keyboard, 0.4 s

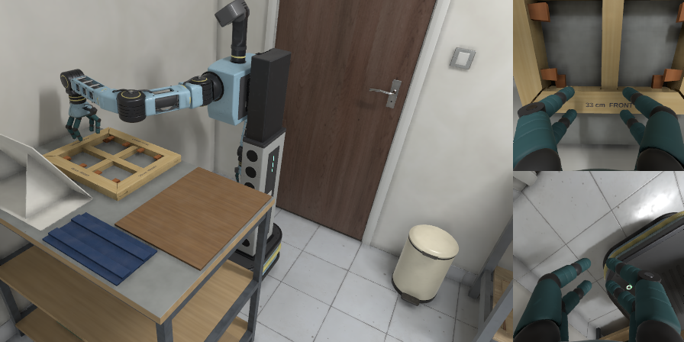R 14 1261 1852, 0 100 0, 44 0 -90, 20, tips 19 -18 131, 19 18 131, -19 18 131, -19 -18 131. L -632 717 1340, 5 100 -2, -50 1 -86, 65, tips 19 40 131, 19 -41 131, -19 -40 131, -19 40 131. Base. Camera 1634, 4 53 85, 100 -8 0

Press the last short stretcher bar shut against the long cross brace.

L> a48 f16 w13 i1 j1
